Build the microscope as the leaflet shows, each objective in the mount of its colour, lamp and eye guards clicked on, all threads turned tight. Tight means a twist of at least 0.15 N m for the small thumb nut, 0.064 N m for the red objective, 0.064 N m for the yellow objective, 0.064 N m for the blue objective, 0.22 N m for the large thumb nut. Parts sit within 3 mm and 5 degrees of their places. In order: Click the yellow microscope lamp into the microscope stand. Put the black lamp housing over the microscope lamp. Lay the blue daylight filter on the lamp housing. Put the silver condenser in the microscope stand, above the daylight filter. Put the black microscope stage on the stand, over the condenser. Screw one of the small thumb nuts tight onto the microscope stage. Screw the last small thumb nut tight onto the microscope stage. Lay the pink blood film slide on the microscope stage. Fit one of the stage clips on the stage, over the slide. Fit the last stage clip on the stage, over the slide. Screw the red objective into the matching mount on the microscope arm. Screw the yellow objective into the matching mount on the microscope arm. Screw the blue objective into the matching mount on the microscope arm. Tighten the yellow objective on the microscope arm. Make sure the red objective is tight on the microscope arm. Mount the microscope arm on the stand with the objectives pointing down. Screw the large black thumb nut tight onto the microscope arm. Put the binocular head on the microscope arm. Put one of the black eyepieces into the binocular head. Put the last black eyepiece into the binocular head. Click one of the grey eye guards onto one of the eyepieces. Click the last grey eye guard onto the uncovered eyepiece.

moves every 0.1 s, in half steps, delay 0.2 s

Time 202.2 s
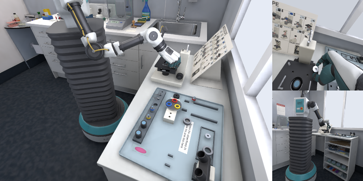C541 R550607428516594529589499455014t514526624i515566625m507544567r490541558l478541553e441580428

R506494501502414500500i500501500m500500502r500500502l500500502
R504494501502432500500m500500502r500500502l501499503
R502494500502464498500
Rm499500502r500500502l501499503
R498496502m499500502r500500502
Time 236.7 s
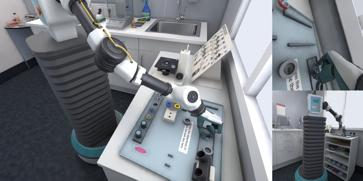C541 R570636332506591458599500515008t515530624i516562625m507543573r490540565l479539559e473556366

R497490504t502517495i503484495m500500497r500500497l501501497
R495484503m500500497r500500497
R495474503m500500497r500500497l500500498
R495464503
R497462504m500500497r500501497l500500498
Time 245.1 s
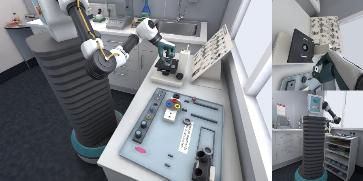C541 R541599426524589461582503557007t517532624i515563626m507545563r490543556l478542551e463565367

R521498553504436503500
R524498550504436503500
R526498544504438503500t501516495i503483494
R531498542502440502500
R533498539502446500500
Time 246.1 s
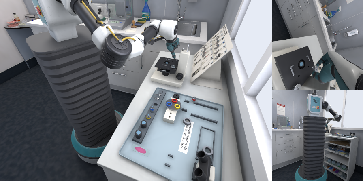C541 R556599448543590501495501600007t517531624i515562625m507545563r490543556l478542551e479556371

R516506516500476500500
R509518509500484498500
R501516504
R498506502500498500500
R498498500
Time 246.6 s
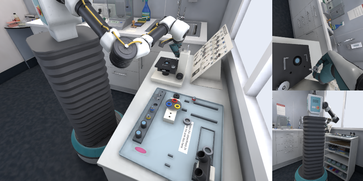C541 R560602451541591510475500597008t516531624i515562625m507545563r490543556l478542551e483562380

hold
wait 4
R500498500
hold
hold
hold
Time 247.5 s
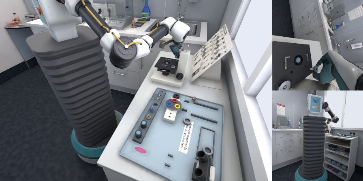C541 R560603451541591510475500597008t516531624i515562625m507545563r490543556l478542551e483562380

R499498504499500504500
R501498504499500508500
hold
R499498504
R498504502
R498510502
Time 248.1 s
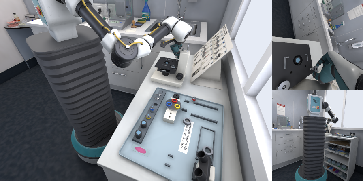C541 R561603451538592510475500597008t516531624i515562625m507545563r490543556l478542551e484563383

R498514500
R498514502
hold
hold
hold
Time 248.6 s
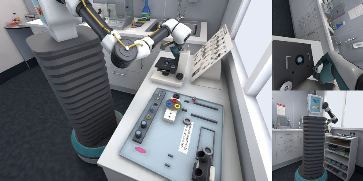C541 R561606452538592510475500597008t515531624i515562625m507545563r490543556l478542551e483565384

R497498504498534500500
R497498506498570500500
R497498508500588500500
R499498508502590498500
R501498508500590498500
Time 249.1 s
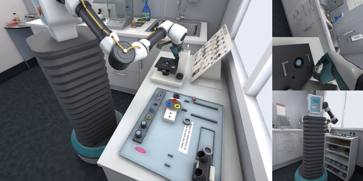C541 R561607452539592498505501600008t515531624i516562625m507545563r490543556l478542551e477571386

R503498508498592500500
R503498506498596500500
R505498507498602500500
R505498505498612500500
R507498505498618500500
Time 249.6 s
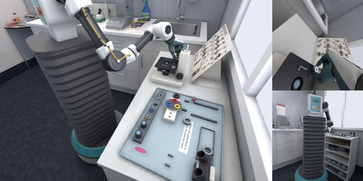C541 R561607452525592472575500566008t514531624i516562625m507545563r490543556l478542551e467586413

R508498503498620500500t504517495i502485495
R508498501498620500500
R506496499498618500500
R506496499498614500500
R505496497498604500500
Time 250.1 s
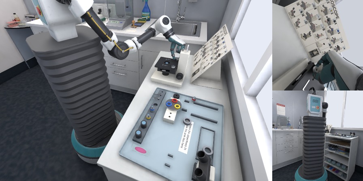C541 R562607452489593464596501471008t514530624i515561625m507545563r490543556l478542551e477578442

R503496496498592500500
R501496496498574500500
R500496500500542500500
R498496500500516500500
Rt506518494i502486495
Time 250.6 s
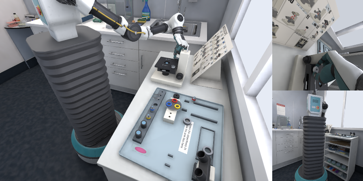C541 R562607452466592482547500412008t514530624i515561625m507545563r490543556l478542551e492560453

R498496502
Rt505515496i502488496
R500496500499498504500t502506499i501495499
R500496500497496508500t499499500i500501500
R500496502497472506500t500497500i500502500
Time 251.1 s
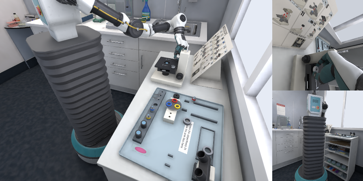C541 R562607452465592483544500410008t515531624i515562625m507545563r490543556l478542551e492559454

R497496506499444504500t500496500i500504500
R491498505500424502500
R489496505500410500500
R489498505500400498500i499502500m500499505r500498503l500499501
R490496503500392498500i500502500m500499506r500498506l501498505
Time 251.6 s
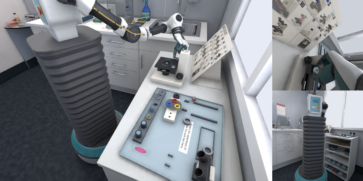C541 R562607452472591468576501435015t514526624i515566625m507545563r490543556l478542551e482572448

R490496503500390500500t501500500m500500506r500498506l500499504
R490496501500388500500m499500504r500500503l500499503
R490496501500388500500r500500502l501498503
R490496499500392500500m500500502r500500502l501498503
R490496497502396500500m500500502
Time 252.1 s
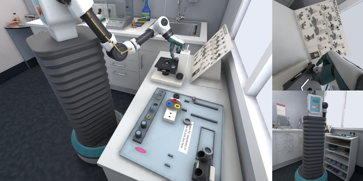C541 R562607452510590459597501525016t515525624i516568625m506544570r490540562l478540555e467587426

R490496497502400500500m500500502r500500502
R492496497502406500500m500500502r500500502l500501501
R495496495502410502500m500500502
R497496494502414502500m500500502l500501501
R497496494502416502500
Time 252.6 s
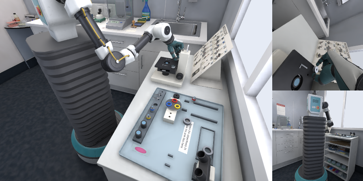C541 R561607452539590481542501591016t515525624i516568625m506543572r490540565l479539558e471578392

R499496496502434502500
R500494498502466502500
R502496500
hold
R498498500500500500500
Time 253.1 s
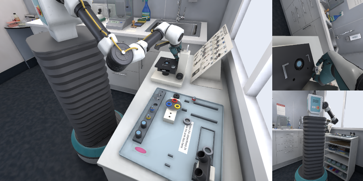C541 R560607452543590504491500600016t515525624i516568625m506543574r490540566l478539559e479567382

R498498500
hold
Rt500505500i499496500
hold
Rt500505500i500495500
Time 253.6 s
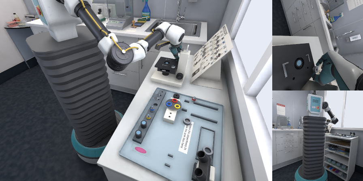C541 R561607452543590504491500600016t515525624i516568625m506543574r490540566l478539559e479567382

Rt500499500i501495500
Rt500499500i501495500
Rt500505499i500496499
Rt501512497i501491497m500500498r500500498l501500499
Rt501518495i502485494m500500497r500500497l501500497
R498496502500506500500t502518494i503484494m500500497
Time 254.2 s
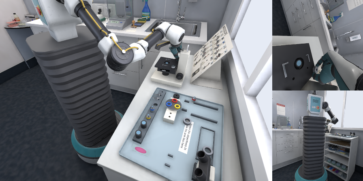C541 R561607452543590504491500600010t515528625i515563626m506543574r490540566l478539559e479567382

R499496504500534500500t502518495m500500497r500500497l501500497
R499496506500564500500t502517495i503484494m500500497r500500497
R501496508500580500500m500500497l500500498
R503496508500586500500m500500497r500500497l500500498
R503496508498588500500
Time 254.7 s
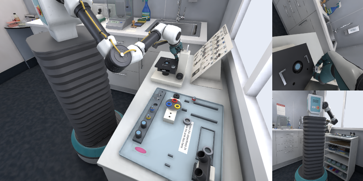C541 R561607452541591492520500598008t515531624i516562625m506544569r490540561l479539555e473575389

R505496507498592498500m500500497r500501497l500501498
R505496507498600498500
R507498505498606500500i502484495m500500497
R509498505498616500500m500501498r500501499l500501499
R510498503498620500500
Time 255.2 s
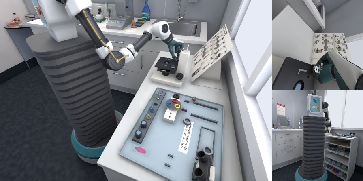C541 R561607452522591465585500553008t515530624i516562625m507544565r490541558l479540552e466587421

R510498501498618500500
R508496499498616500500i502485495m500501499r499501499l500501499
R506496497498606500500
R507496495498596502500
R505496495500586502500
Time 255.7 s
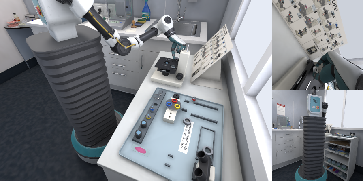C541 R562607452481591463589500455009t514529624i516561625m507545563r490542557l478542551e480574446

R501494496500554500500t504519495r500501499
R500494498500522500500
hold
hold
hold
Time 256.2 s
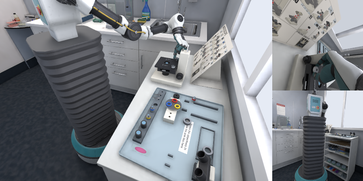C541 R562607452466591475558500418009t513530625i516561625m507545563r490543556l478542551e490563453

R498496500t502509498i501492498
R498496500500492500500t499500500i500499500
R498496502500462500500t500498500i500502500
R495498505502432500500t500496500i500504500
R489498505502414500500t501496500i500506500m500500502r500499502l500499501
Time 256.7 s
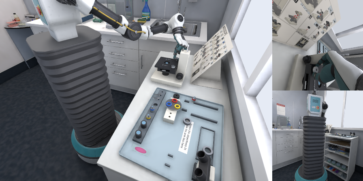C541 R562607452467591474561500421011t513528625i516562626m507545563r490543556l478542551e487566451

R488496502500402500500t501497499m500498506r500497503l501497503
R488496502498392500500t501499500m500499506r500498506l500499504
R490496501500384500500t501501500m500500506r500499504l500499503
R490496501500380500500m500500502l501499506
R490496499500384500500i499500500m500500502r500500502
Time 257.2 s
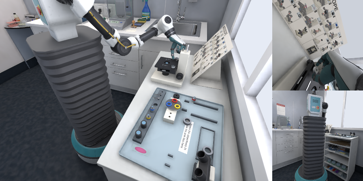C541 R562607452496591458600500492017t514524625i516568626m507544568r490540560l478540554e470584435

R490496499500388500500m500500502r500500502
R490496497502398500500r500500502
R492496497502406500500m499500502r500500502
R492496497502410502500m499500502r500500502
R494496497502412502500r500500502
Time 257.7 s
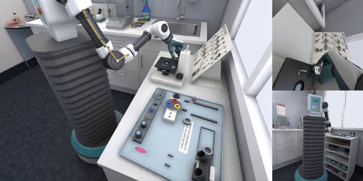C541 R561607452533590472563501578016t515525625i515568626m507544572r490540563l479539559e468583401

R497498495502414502500m500500502
R499498494502420502500r500500501
R501496496502450502500
R502494498502480502500
hold
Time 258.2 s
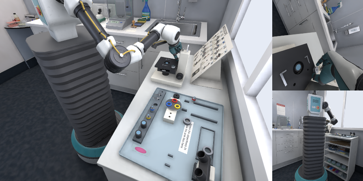C541 R560607452543590501495501600016t515525625i515568626m506544574r490540566l479539559e478568383

hold
hold
Rt500507500i500494500
hold
Rt500506500i500494500
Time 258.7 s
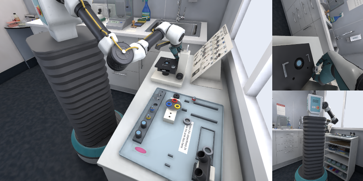C541 R561607452542591504490500600016t515525625i515568626m506544574r490540566l479539559e479567383

Rt500501500i501494500
Rt500506498i501495498
Rt501513496i502489496m500500498r500500498l500501498
R498498502t502519494i503484494m500500497r500500497l501500497
Rt502519494i503483494l501500497
R497496504500518500500m500500497r500500497l501500497
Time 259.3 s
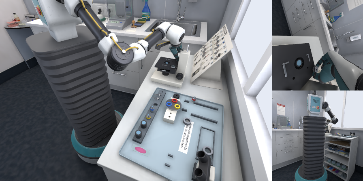C541 R561607452542591504491500600008t515531625i516562625m506544573r490540565l479539558e479567383

R497496506500550500500m500500497r500500497
R499496508500574500500m500500497l500500498
R501496508500586498500m500500497r500500497l500500498
R503496508500588498500
R503496508498590498500t503518494m500500497r500501497l500501498
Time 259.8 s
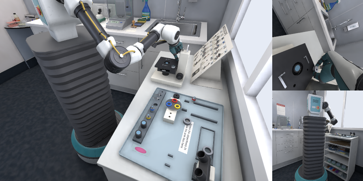C541 R561607452540591489527500596007t514531625i516562625m506544569r490540560l479539554e472577391

R505496507498596500500
R507498507498604500500m500500497
R507498505498610500500m500500497r500501499l500501499
R510498503498618500500
R510496501498620500500
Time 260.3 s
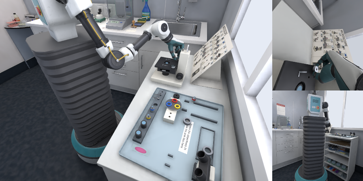C541 R561607452518591463590500544007t515531625i516561625m506544565r490541557l479540552e467587424

R510496499498618500500t504519494m500501499r499501499l500501499
R508496497498612500500
R506496497498602500500
R505496497498594500500i502486495r500501499
R503494496498570500500
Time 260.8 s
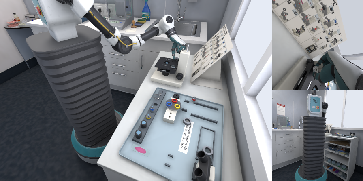C541 R562607452478591465585501448008t514530625i516561625m506545562r490542556l478542551e482572448

R501494496498538500500
hold
Rt506520494i501485495
hold
Rt504515496i501489497
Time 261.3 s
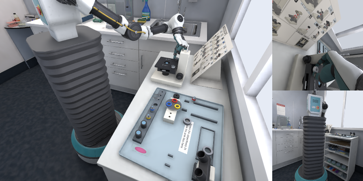C541 R562607452466591475558499418008t514530625i517561625m506545562r490543556l478542551e489563453

R500496500502498500500t500505499i501496499
R500496502502492500500t499499500i501501500
R497496504502464500500t499497500i501503500
R495496505500432500500t500495500i501505500
R491496505500412500500
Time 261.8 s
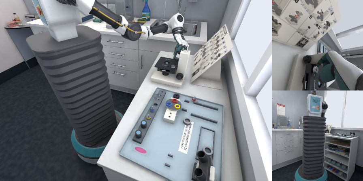C541 R562607452467591474561500421011t514529625i516563625m506545562r490543556l478542551e487566451

R490496503500402500500i500502500m500500501r500500501l500500501
R490498503500392500500i499501500m500499505r500498504l500498504
R488496500500384500500t501500500m500498507r500497505l501497504
R488496498500382500500i499501500m500498507r500498506l500499504
R490496499500384498500l501500502
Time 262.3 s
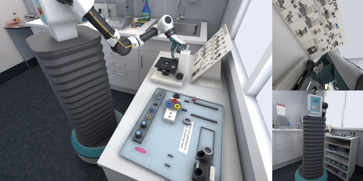C541 R562607452496591458600501493016t514525625i516567625m506544565r490541558l478541553e470584435

R490496499500388498500t500501500m500499503l501500502
R490496499502396500500m500500502r500500502l500500502
R492496497502404502500m500500502r500500502l500500502
R495496495502412502500m500501502r500500502l500500502
R497496495502414502500r500500502
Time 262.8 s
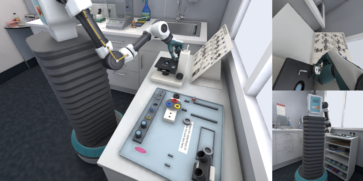C541 R561607452534590473562500578015t515525625i516568625m506542572r490540564l478540557e468583401

R497498495502414502500m500501502l501500501
R499496494502420502500l501500501
R501496496502448500500
hold
R500496500502496502500
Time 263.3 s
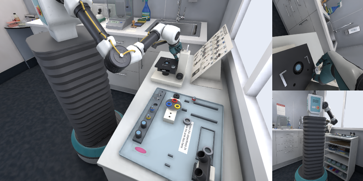C541 R560607452543590501495501600016t515526625i516568625m507543574r490540566l479539559e478568383

hold
hold
hold
Rt500507500i499495500
R498498500500502500500
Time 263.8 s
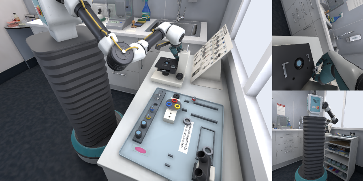C541 R561607452542591504490500600016t515526625i516568625m507544574r490540566l479539559e479567382

Rt500507500i500495500
R498498502500506500500t501500499i501494500
R499498506500532500500t501506498i501495499
R499498508500564500500t502513496i502489496m500500498r500500498l500500498
R501498508498582500500t502519494i503484494m500500497r500500497
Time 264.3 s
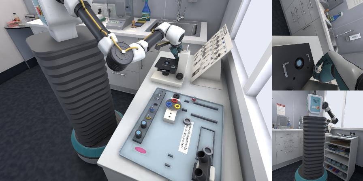C541 R561607452542591501499500600009t515530625i515563626m507544574r490540566l479539559e477569383

R501496508498588500500t502520494i502484494m500500497l500500497
R503496508500588500500t503519494m500500497r500500497
R505496509500592498500m500500497r500500497l501501498
R507496507498600498500m500500497r500500497l501501498
R507496505498608500500t504519494m500500497r500500497l501501498
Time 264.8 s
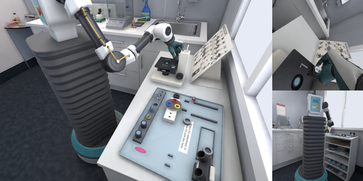C541 R561607452531591472567500574007t514531624i515562625m507544570r490540562l479540556e467585406

R509496505498616500500
R510496503498620500500m500500497r500501497l500500498
R510496501496620499500
R510496499498614500500m500500497l500500498
R508494497498608500500
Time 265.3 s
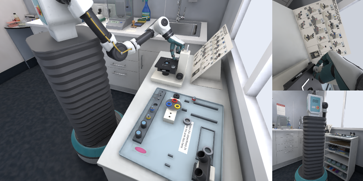C541 R562607452493591459599501484007t514531625i515561625m507544566r490541558l479541553e473582439

R507494495498598500500i502486495m500501498r499501499l500501499
R505494495498584500500
R503494496498556500500
R501494496500524500500t506520494r500501499
hold
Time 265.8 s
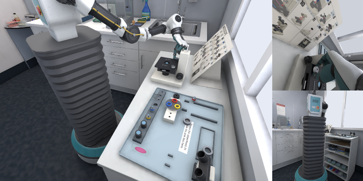C541 R562607452466591475560500420008t513531624i515561625m507545563r490542557l478542551e489563452

hold
hold
R500494500t503510497i501493498
R500494502500492500500t499500500i500500501
R497494504500464500500t500498500i500502500
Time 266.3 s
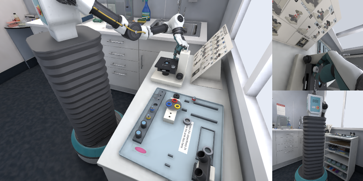C541 R562607452465591476558500418008t513530625i515561625m507545563r490542556l478542551e490563453

R495496505500432500500t500496500i500504500
R491496505500412500500t501496499i500504499
R490496503500402500500t500497500
R488496502500394500500i500501500
R488496500500384500500t501499500m500499505r500500503l500499501
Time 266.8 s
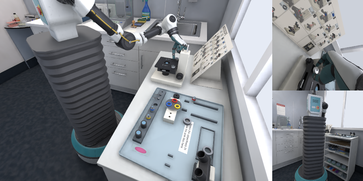C541 R562607452484591461593501463016t513525624i515566625m507545563r490542556l478542551e477578444

R490496499500380500500t502500500i500501501m500498507r500499504l501498505
R490496499500382498500t502501500m500498508r500498507l500499504
R490496499502388498500t501501500m499500505l500499503
R490496499502398500500m499501503r500500503l500500502
R492496497502406502500m500500502r500500502
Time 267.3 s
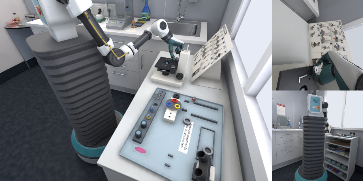C541 R561607452526590465580500559016t515525625i515568626m507543571r490540563l478540555e466587415

R494498497502410502500m500500502r500500502l500500502
R495498495502412502500r500500502
R497496494502414502500l500500502
R499496494502420502500r500500501
R501496496502450502500l501500501
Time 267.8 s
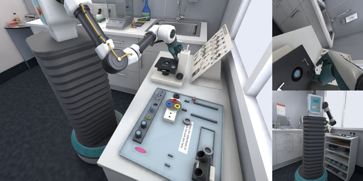C541 R560607452543590494513501599016t515525625i515568626m506543574r490540565l478540558e475573386

R500496500502480502500
Rl501499501
hold
hold
R500496498t500506500i500494500
